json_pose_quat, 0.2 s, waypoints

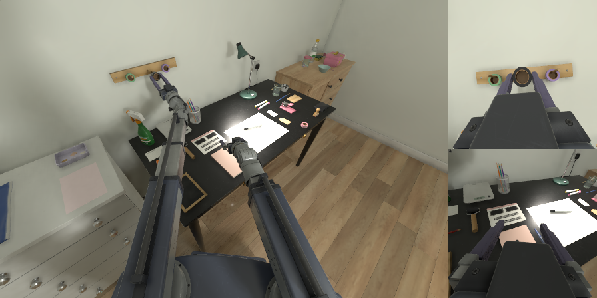R 639 27 173, 84 28 -47, 32 -95 0, 80. L 866 427 373, 65 66 37, 71 -70 0, 41. Camera 40 7 747, 68 6 -73, 9 -100 0
{"right": {"position": [0.639, 0.027, 0.173], "rotation": [0.083, -0.846, -0.139, -0.509], "gripper": 0.080}, "left": {"position": [0.866, 0.427, 0.373], "rotation": [0.320, -0.518, -0.215, -0.764], "gripper": 0.041}}

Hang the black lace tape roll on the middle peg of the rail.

{"right": {"position": [0.639, 0.026, 0.182], "rotation": [0.083, -0.846, -0.139, -0.508]}, "left": {"position": [0.866, 0.427, 0.381], "gripper": 0.038}}
